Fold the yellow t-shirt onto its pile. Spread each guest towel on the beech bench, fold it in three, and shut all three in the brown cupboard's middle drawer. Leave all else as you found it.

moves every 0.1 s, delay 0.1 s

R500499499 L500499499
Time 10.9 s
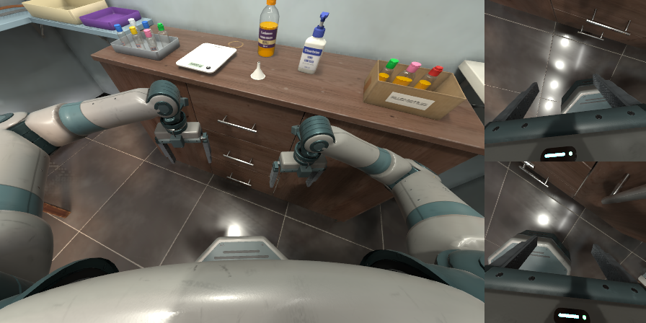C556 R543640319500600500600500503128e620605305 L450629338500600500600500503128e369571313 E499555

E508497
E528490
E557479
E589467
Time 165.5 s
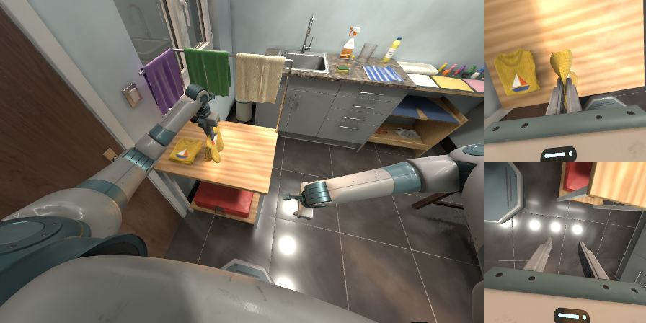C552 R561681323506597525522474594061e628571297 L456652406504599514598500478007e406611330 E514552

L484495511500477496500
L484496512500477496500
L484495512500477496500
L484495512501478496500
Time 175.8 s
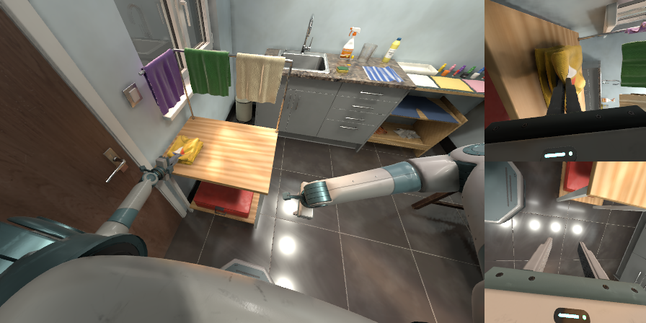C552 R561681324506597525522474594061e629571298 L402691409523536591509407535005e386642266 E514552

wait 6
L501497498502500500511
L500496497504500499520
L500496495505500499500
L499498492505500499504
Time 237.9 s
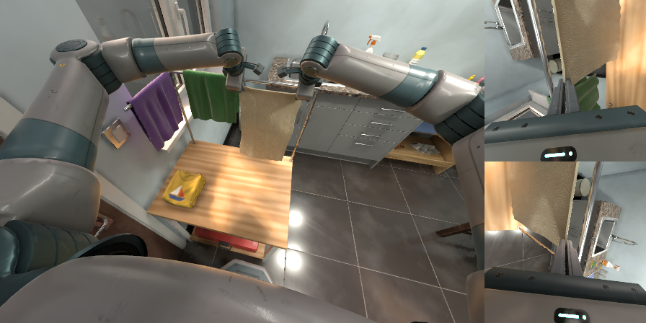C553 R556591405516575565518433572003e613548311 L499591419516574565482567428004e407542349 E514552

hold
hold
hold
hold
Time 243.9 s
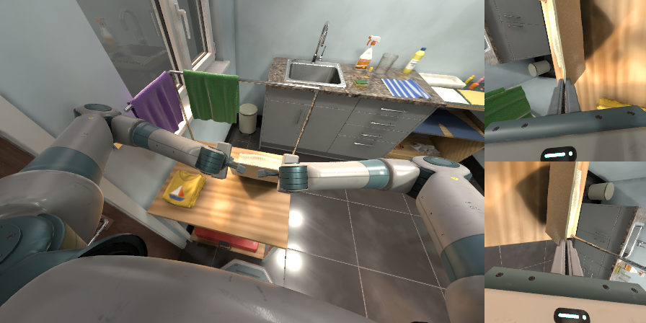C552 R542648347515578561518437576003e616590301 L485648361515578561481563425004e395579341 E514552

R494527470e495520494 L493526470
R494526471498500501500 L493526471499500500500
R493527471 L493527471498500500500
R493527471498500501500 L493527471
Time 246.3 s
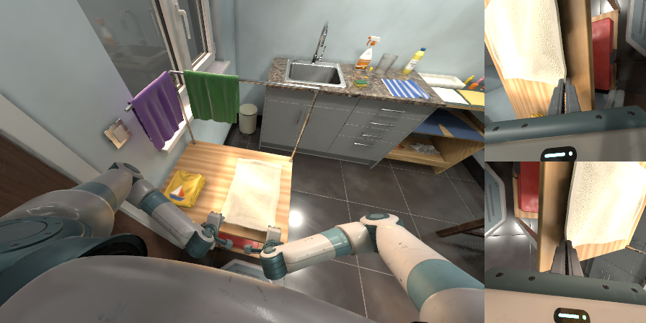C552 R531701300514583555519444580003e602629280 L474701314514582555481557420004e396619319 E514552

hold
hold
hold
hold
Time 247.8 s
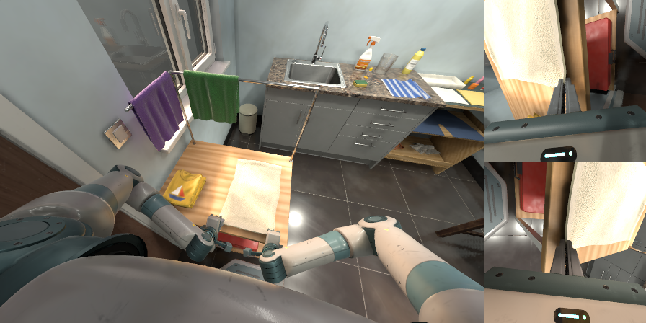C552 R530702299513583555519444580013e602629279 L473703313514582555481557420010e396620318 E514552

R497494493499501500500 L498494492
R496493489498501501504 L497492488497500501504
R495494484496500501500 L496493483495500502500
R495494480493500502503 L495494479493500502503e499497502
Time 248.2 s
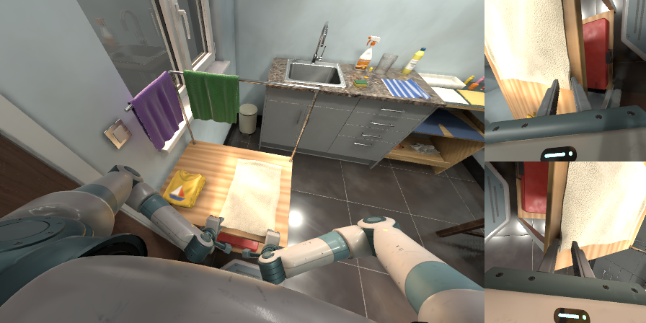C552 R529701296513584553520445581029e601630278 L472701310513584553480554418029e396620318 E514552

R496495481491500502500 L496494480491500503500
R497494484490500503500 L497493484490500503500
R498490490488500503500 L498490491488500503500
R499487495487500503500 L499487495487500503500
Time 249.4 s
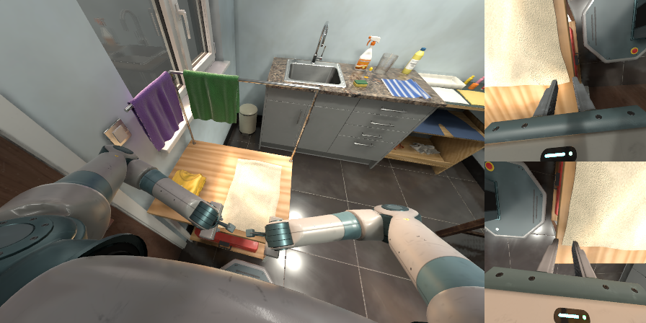C552 R528693293504599516524484596032e610619285 L472693307503599516476516404035e395604330 E514552

R504501514488500503500 L504501514488500503500
R503500514489500503500 L505501513489499503500
R503500511491500503500 L505500511491499502500
R503500509494500502500 L503500508494499501500
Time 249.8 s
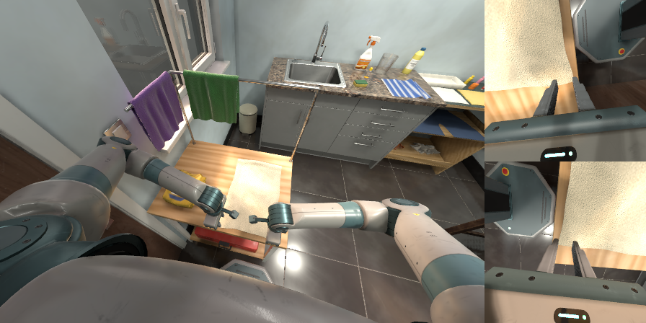C552 R529694298501600503524497597032e612615287 L473694312500600503476503403035e396599333 E514552

R502500504 L502499505496500500500
hold
hold
hold
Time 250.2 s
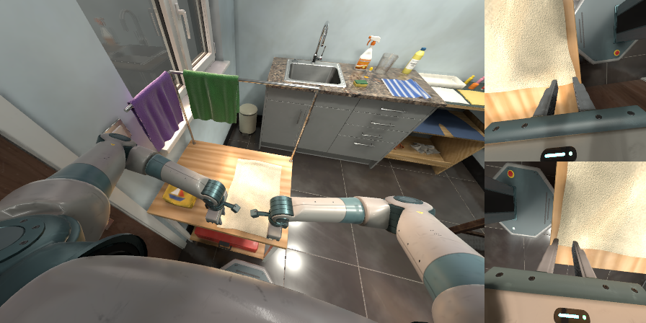C552 R530694299500600500524500597032e613614287 L473694313500600500476500403035e396598334 E514552

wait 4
R501500500
hold
hold
hold
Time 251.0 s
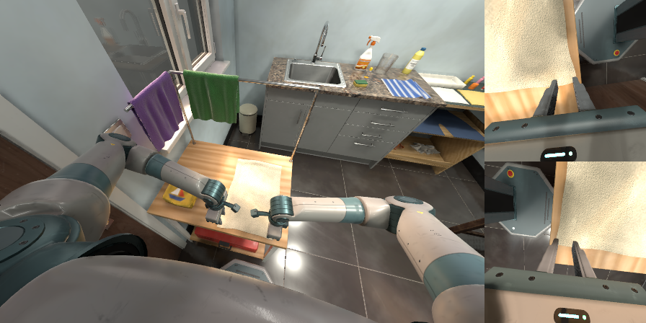C552 R530694299500600500524500597032e613614287 L473694313500600500476500403035e396598334 E514552

R500499499
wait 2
R500503499 L500503498
R499507498 L500507498
R499510498 L500511497
R499511498 L500512497501500501500
R499511498500500501500 L500512497
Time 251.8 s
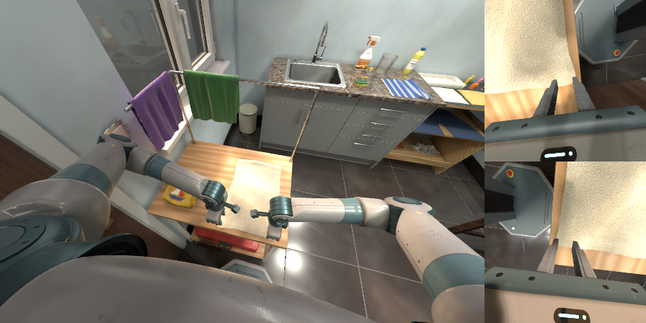C552 R530696299500600500524500597032e612615287 L473696313500600500476500403035e397599333 E514552

R499512498 L500512497e505504500
R500512498 L500512497
R500511498 L500511498
R500508498 L500508498
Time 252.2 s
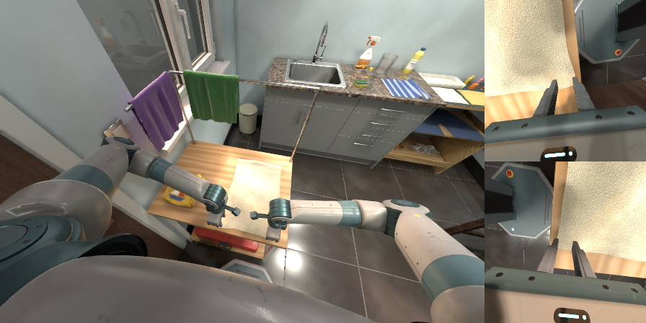C552 R530700299500600500524500597032e612617285 L473700312499600500476500403035e398601333 E514552

hold
L500501499
hold
hold
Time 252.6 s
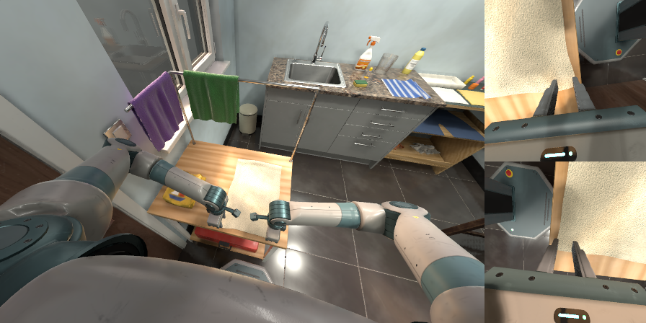C552 R529702299500600500524500597032e612617285 L473702312499600500476500403035e398602333 E514552

R500501499 L500501499
R500506499 L500504499
R500509499 L500506499
R500511499
R500509499
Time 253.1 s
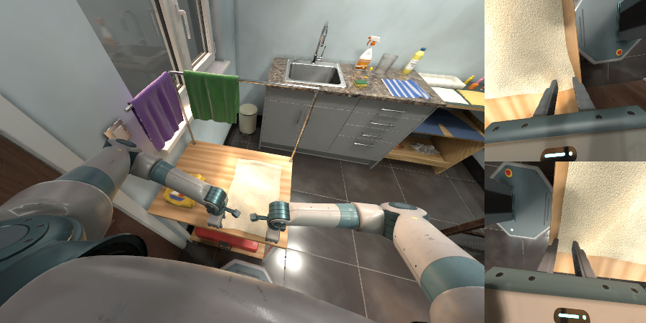C552 R529704299500600500524500597032e611618285 L473704312499600500476500403035e398603332 E514552

R500504499
L500500499
L500501499
R500501500499500500495 L500502500500500500492
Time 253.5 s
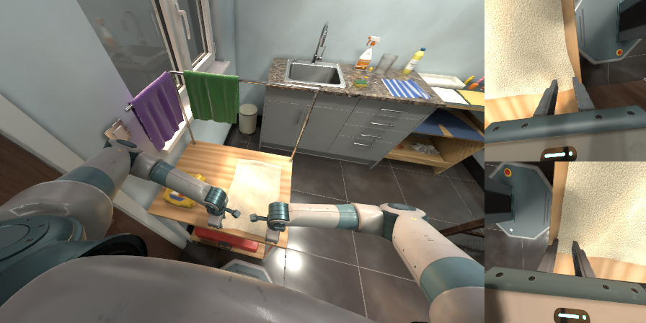C552 R529705299500600500524500597032e611619284 L473704312499600500476500403035e398603333 E514552

R501501501 L501502501
R501502502499500500493 L501502502500500500490
R501501503500500500500 L501502503
R501501503500500500494 L501503504500500500497
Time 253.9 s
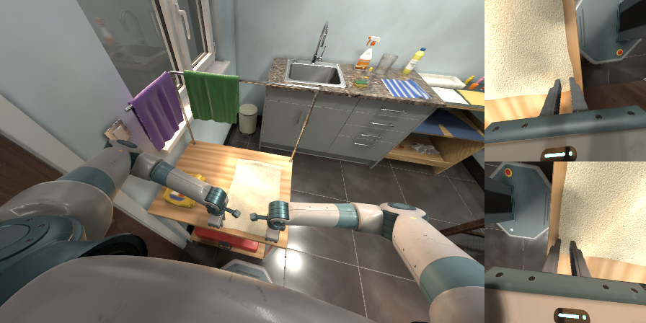C552 R530705299500600499524501597021e611618285 L473705313499600500476500403020e399603333 E514552

R502501504 L501502505
R502502504500500500494 L501501505500500500492
R502502505 L501501505
R502501505500500500496 L501502504500500500497
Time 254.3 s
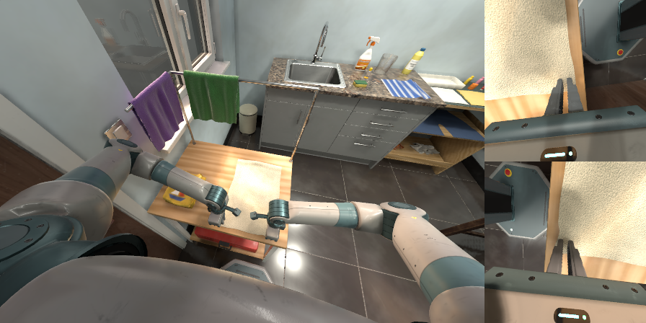C552 R530705301500600499524501597011e611618285 L473705314499600500476500403010e399603333 E514552

R502501505 L502502505
R502501504501500500495 L501501504501500500495
hold
hold
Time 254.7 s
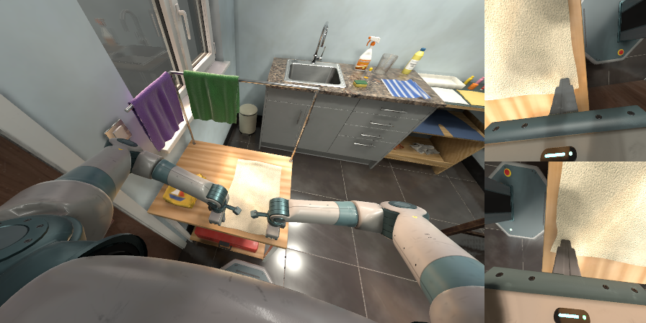C552 R530705302499600499524501597000e611618286 L474705316499600500476500403000e399602333 E514552

L500502501
R501502500
hold
L500501500
R501501500
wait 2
R501499500 L500499500
R501496500 L500497500
R501494500 L500495500500499500500
R501493500 L500494499
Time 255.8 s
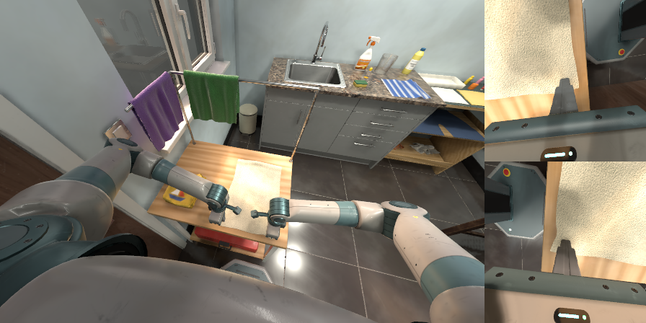C552 R530704302499600500524500597000e611617285 L474704316499600500476500403000e399602333 E514552

R501493499 L500493499
R501494499500500499540 L500494498500500499540
R500496498500500499540 L500495499500500499540
R500497499500500500540 L500497499500500500540
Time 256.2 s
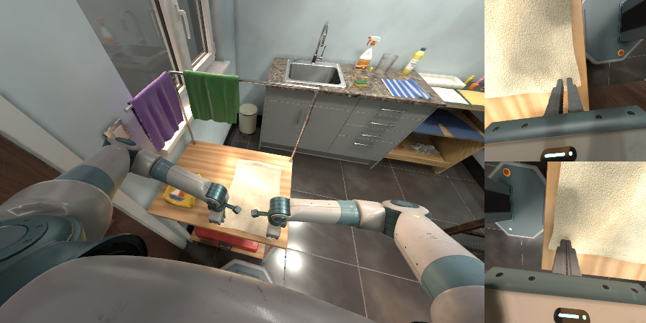C552 R531703302500600500524500597031e611617286 L474703315500600500477500403039e398601333 E514552

R500498499500500500527 L500498499500500500519
hold
L501499499
R500499499
hold
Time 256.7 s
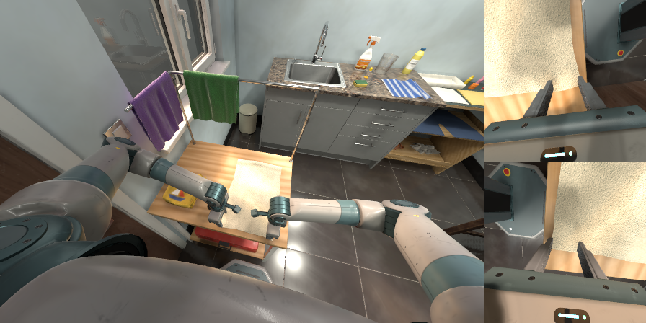C552 R531702302500600500524500597058e611616286 L474702315500600500477500403058e398601333 E514552

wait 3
R500502499 L500502499
R500508499 L500507499
R500512499 L500512499
R500514499 L500514499
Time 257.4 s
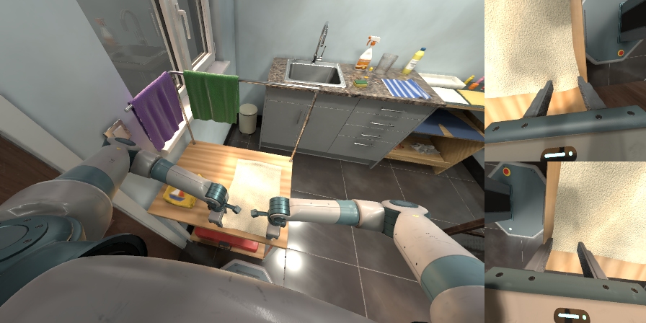C552 R530703302500600500524500597058e611617286 L474704316500600500477500403058e398602333 E514552

R500513499 L500512499
R500510499 L500510499
R500507499 L500508499
R500505499 L500505499
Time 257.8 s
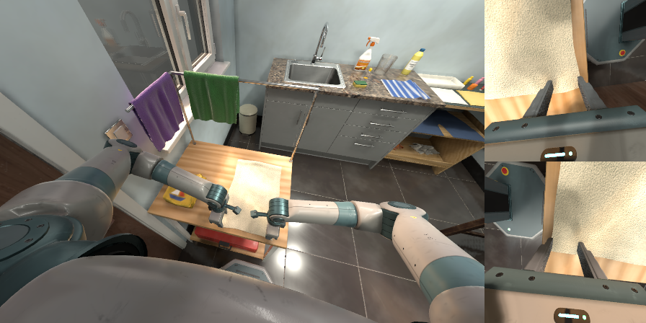C552 R531706303500600501524499597058e611618286 L474706317500600501477501403058e399603334 E514552

R500504499 L500504499
R500503499 L500503499
R501502499500500500493 L500503499499500500493
R501502501 L500502500
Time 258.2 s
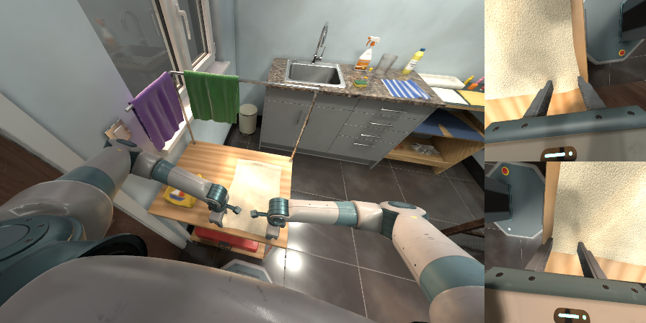C552 R531705303500600500524500597058e611618286 L474705316500600500477500403056e399603333 E514552

R501502502500500500494 L500502501499500500495
R502502502 L500502502500500500500
R502502503500500500494 L500502503500500500493
R502503504 L501502504
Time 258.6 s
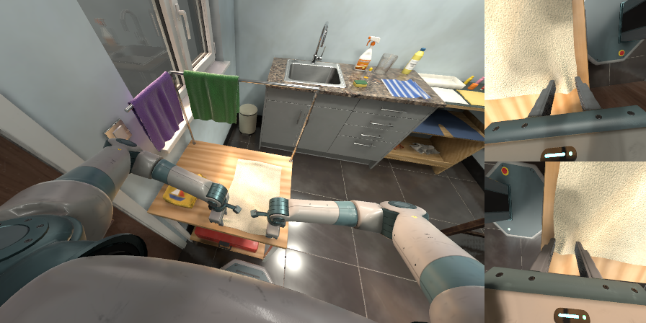C552 R531705304500600500524499597041e611618286 L474705317500600500476500403040e399602333 E514552

R502502504500500500496 L501503504500500500496
R502502504 L501503504
R502503504500500500494 L501502504500500500494
R502503504 L501502505
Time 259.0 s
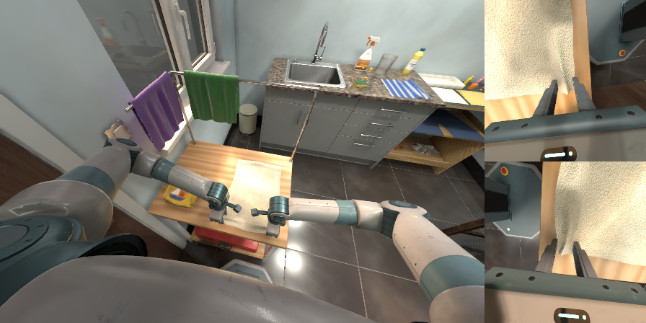C552 R531705305500600500524500597030e611617286 L475705318500600500476500403030e399602334 E514552

R502503504500501500495 L501503504500500500496
R502503504 L501503505
R502503504500500500494 L501502504500500500494
R502503505 L501502505
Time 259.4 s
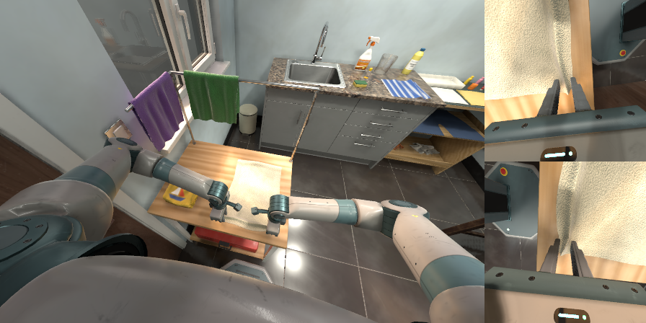C552 R531705306500600500524500597020e611617287 L475705319500600500476500403020e399602334 E514552

R502503504500500500495 L500502505500500500494
R502503504 L501503505
R502503504500500500494 L500503505500500500495
R503503504 L501502505
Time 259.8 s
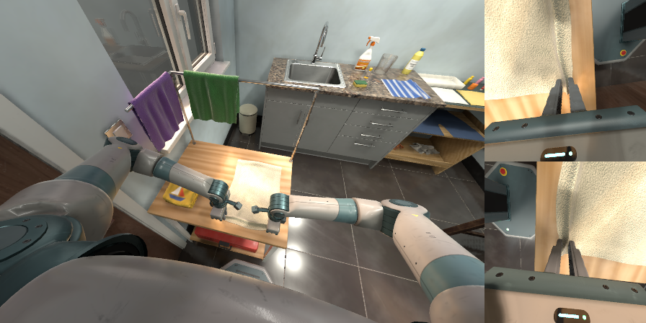C552 R531705307500600500524500597011e611617287 L475705321500600499476499403012e400601334 E514552

R503502505500500499496 L501502505501500500495
R503503505 L501503505
hold
L500503503
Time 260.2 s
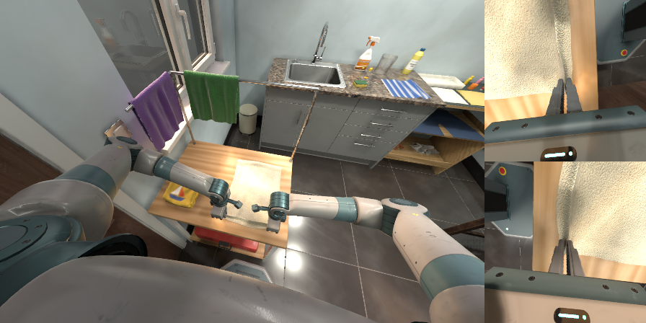C552 R532705308500600500524500597007e611616287 L476705322500600500476500403007e400601335 E514552

L500502502
hold
hold
R501503501 L500503501
hold
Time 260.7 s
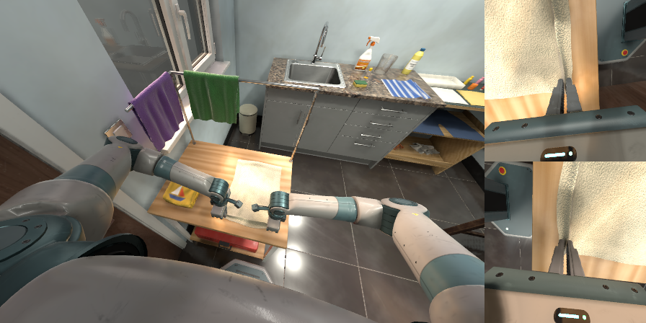C552 R532705309500600500524500597007e611616288 L476705322500600500476500403006e400601335 E514552

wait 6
L499502500
hold
hold
L500503500
hold
hold
hold
hold
hold
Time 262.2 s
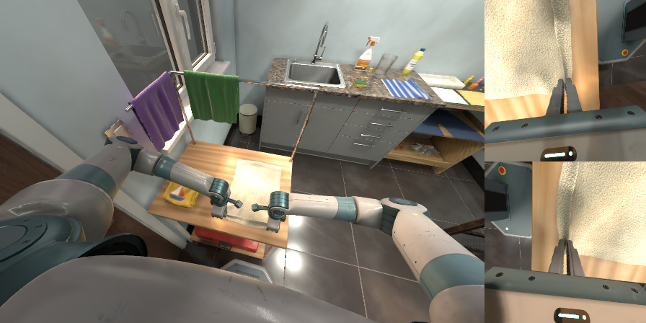C552 R532705309500600500524500597007e611616288 L476705322500600500476500403006e400601335 E514552

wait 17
L499502500
hold
hold
L500503500
hold
hold
hold
hold
hold
hold
hold
hold
hold
hold
hold
hold
hold
R501501499 L499501499
R501499497 L499499498500499501500
R500497494501500501500 L498497495
R499495491 L497495492500500501490
R498494487500500501490 L496494488
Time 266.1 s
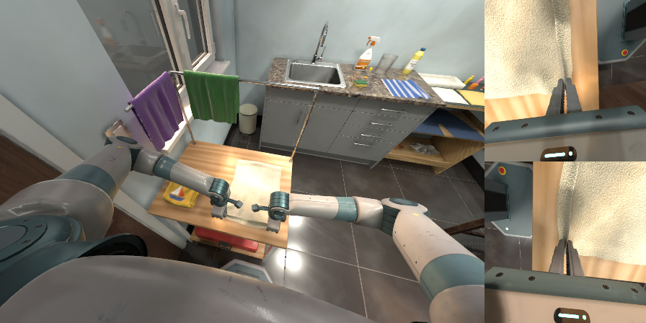C552 R532705308500600500524500597006e611616286 L475704321500600500477500403005e400601334 E514552

R497493484 L496493486500500500500
R496494483500500500500 L496494484
R496496482 L496495483
R496497483 L497497483
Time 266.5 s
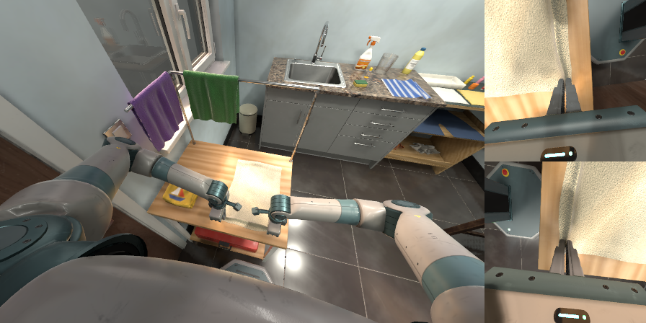C552 R531703303499600500524500597005e612617285 L474703317500600500477500403005e398602333 E514552

R497498484 L497498484
R497498487 L497499486
R498499490 L498498489
R499496495499500500500 L499496494499500500500
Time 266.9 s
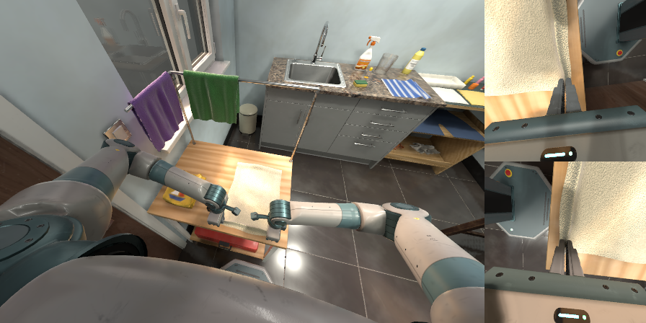C552 R530702299500600500524500597005e612618284 L473702313500600500477500403005e397603332 E514552

R500493499 L500493498498500501500
R501488503497500501500 L501488503497500501500
R502484507496500501500 L502484506496500501500
R503482510495500501500 L503482509495500501500
